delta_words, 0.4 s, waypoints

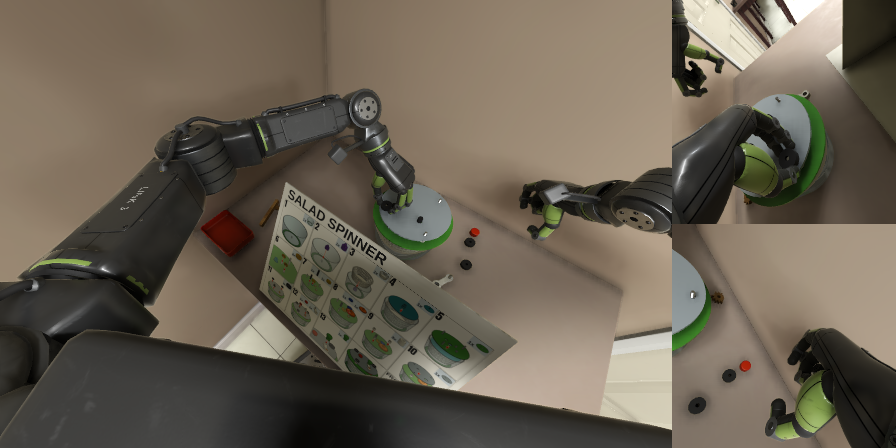R 407 438 304, 0 100 0, 15 0 99, 30, tips 16 16 107, 16 77 108, 6 44 75, -10 40 66, -21 40 59. L 121 463 367, 0 100 1, -82 0 57, 18, tips 16 -30 124, 24 -63 125, 6 -62 125, -10 -43 56, -22 -42 51. Base. Head 9 56. Camera 603, 0 83 56, 100 0 0

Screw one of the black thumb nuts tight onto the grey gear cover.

R right 0 close 1t501501500i500500500m500500500r500500500l500500500 L right 1 down 1 near 1 cw 28 close 15t500480493i498511496m500507497r500500500l501501501 B500500500
